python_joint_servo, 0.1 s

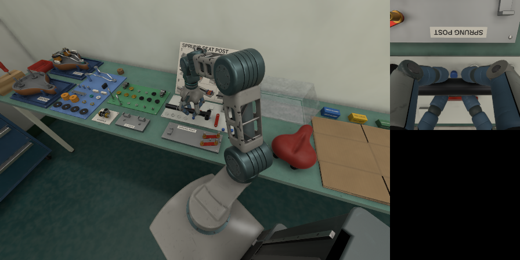R joints 86 -74 22 98 0 59 0, 460 -253 868, 0 0 -100, 98 -22 1, 36, tips 0 -26 156, 26 0 157, 0 29 157, -28 0 157. Torso joints 501. Camera -3 115 1465, 47 -39 -79, -64 -77 0
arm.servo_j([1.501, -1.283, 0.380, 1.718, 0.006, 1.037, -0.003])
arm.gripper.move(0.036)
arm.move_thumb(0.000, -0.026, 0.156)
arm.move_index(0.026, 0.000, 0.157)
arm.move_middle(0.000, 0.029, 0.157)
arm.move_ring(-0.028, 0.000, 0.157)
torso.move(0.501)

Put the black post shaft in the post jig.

arm.servo_j([1.530, -1.407, 0.265, 1.885, -0.005, 0.993, 0.102])
arm.gripper.move(0.021)
arm.move_thumb(0.000, -0.013, 0.150)
arm.move_index(0.006, 0.000, 0.147)
arm.move_middle(0.000, 0.008, 0.147)
arm.move_ring(-0.007, 0.000, 0.147)
